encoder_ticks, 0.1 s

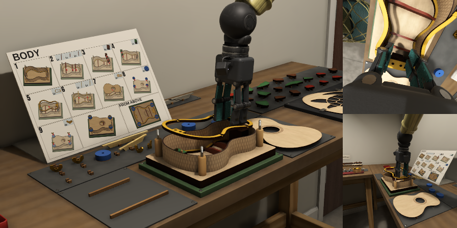R joints 132 40 34 131 -78 -45 -7, 557 -164 989, 2 12 -99, 98 -21 0, 41. Torso joints 711. Base. Camera -67 938 1437, 56 -76 -33, -82 -58 -4
3549,2503,2436,3535,1159,1536,1963,41,711,0,0,2048

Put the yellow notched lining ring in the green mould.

3547,2503,2429,3538,1145,1537,1983,32,710,0,0,2048
